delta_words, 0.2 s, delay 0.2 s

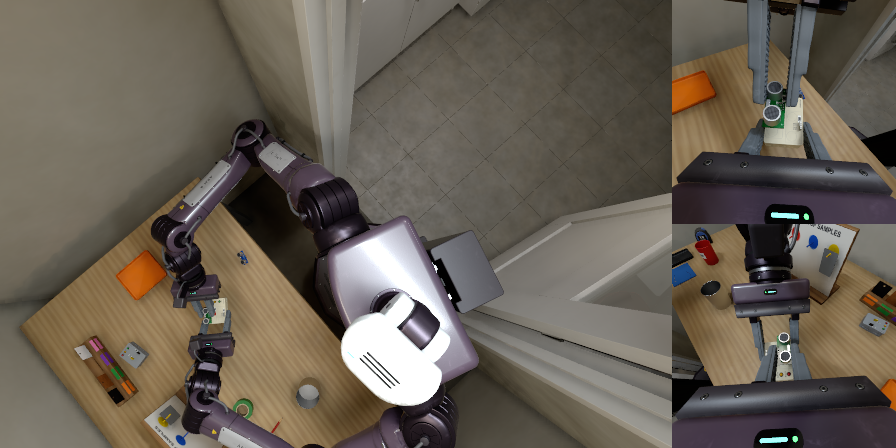R -354 1083 -128, 5 71 -70, -100 -1 -9, 19. L -340 1141 -147, -7 68 73, 100 0 9, 49. Base. Camera 2091, 0 99 10, 100 0 0

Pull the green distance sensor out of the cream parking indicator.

R left 37 down 15 away 13 cw 9 tipright 1 close 19 L down 37 away 37 ccw 6 close 9 B500500500
